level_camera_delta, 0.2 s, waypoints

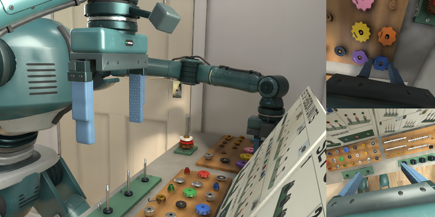R -65 91 370, 0 100 0, -41 0 -91, 110. L 295 284 739, 0 100 0, 87 1 -48, 42. Base. Camera 326, 0 19 98, 100 -2 0

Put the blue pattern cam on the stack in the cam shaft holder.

R500500500 L440452553500499500489 B499500500
